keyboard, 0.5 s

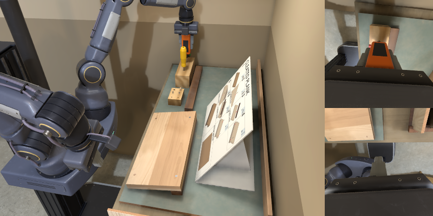R -196 537 480, 7 95 30, -22 31 -93, 0. L 86 625 1300, 0 100 1, 97 0 -23, 42. Base. Camera 798, -3 61 79, 100 6 0

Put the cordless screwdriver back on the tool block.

L> f4 z24
